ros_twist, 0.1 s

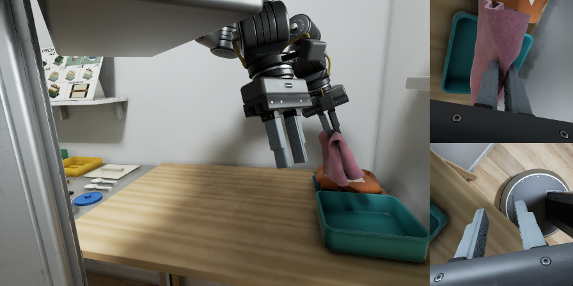R 247 -106 271, 0 -34 -94, -99 -16 6, 34. L 571 46 239, 28 -23 -93, 73 -58 36, 9. Base. Camera -32 -364 388, 48 85 -24, 87 -50 -5

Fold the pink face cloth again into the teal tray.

right_twist: {linear: {x: 0.000, y: 0.000, z: 0.000}, angular: {x: 0.00, y: 0.00, z: 0.00}}
right_gripper: {position: 0.034}
left_twist: {linear: {x: -0.004, y: 0.006, z: 0.002}, angular: {x: 0.00, y: 0.00, z: 0.00}}
left_gripper: {position: 0.007}
cmd_vel: {linear: {x: 0.000, y: 0.000}, angular: {z: -0.34}}
